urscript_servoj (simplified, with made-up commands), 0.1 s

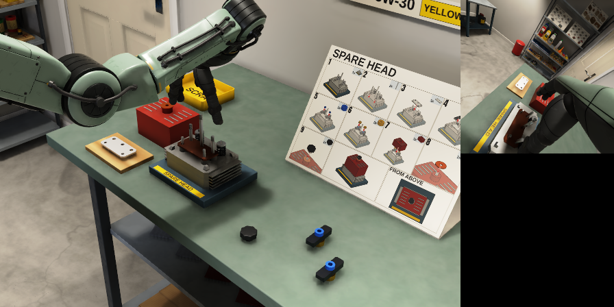R joints -4 50 55 38 -104 -84, 717 163 193, 0 0 -100, -14 99 0, 115, tips 19 -13 147, 30 125 149, 8 126 149, -14 48 80. Torso joints 752. Base. Camera 111 -810 785, 49 69 -53, 81 -58 0
servoj([-0.0648, 0.8683, 0.9544, 0.6702, -1.8147, -1.4714])
rq_move(0)
set_thumb([0.019, -0.013, 0.147])
set_index([0.030, 0.125, 0.149])
set_middle([0.008, 0.126, 0.149])
set_ring([-0.014, 0.048, 0.080])
set_torso([0.752])
set_base([0.000, 0.000, 0.0000])

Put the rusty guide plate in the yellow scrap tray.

servoj([-0.0646, 0.8640, 0.9269, 0.6656, -1.7901, -1.4915])
set_thumb([0.019, -0.013, 0.148])
set_ring([-0.013, 0.048, 0.080])
